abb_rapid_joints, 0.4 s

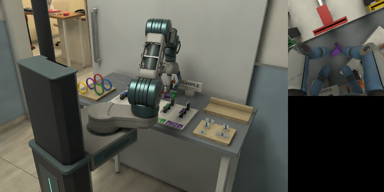R joints 56 -79 33 87 0 60 -9, 557 34 62, 0 0 -100, 85 53 0, 45, tips 0 -32 157, 32 0 158, 0 32 158, -32 0 158. Torso joints 574. Base. Camera -541 -725 682, 68 58 -45, 65 -76 1
MoveAbsJ [55.7,-78.6,33.0,87.2,-0.3,59.9,-9.0], vmax, fine, tool0;
g_MoveTo 45.5;
Set_thumb [0.0,-32.1,157.0];
Set_index [32.0,0.0,157.7];
Set_middle [0.0,32.4,157.7];
Set_ring [-31.9,0.0,157.6];
Set_torso [573.9];
Set_base [0.0,0.0,0.0];

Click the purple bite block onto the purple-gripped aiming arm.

MoveAbsJ [56.0,-79.0,36.4,89.3,-0.3,54.3,-9.5], vmax, fine, tool0;
g_MoveTo 45.4;
Set_thumb [0.0,-32.6,157.0];
Set_index [31.9,0.0,157.8];
Set_middle [0.0,32.9,157.1];
Set_ring [-32.4,0.0,157.3];
Set_base [0.1,0.0,0.0];
